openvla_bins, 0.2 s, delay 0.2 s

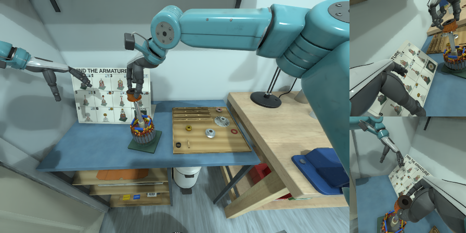R -143 -88 402, -29 84 46, -60 -53 60, 24, tips 16 20 124, 16 72 125, 7 45 62. L -402 -103 466, 15 75 65, -57 60 -56, 96, tips 15 12 123, 21 -106 124, 4 -106 125. Base. Head -12 42. Camera 1303, 0 -74 -67

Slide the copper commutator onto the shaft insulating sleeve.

128 133 132 128 128 128 24 128 128 128 128 128 128 128 128 128 128 128 128 128 128 128 255 128 128 128 128 128 128 128 128 128 128 128 128 128 128
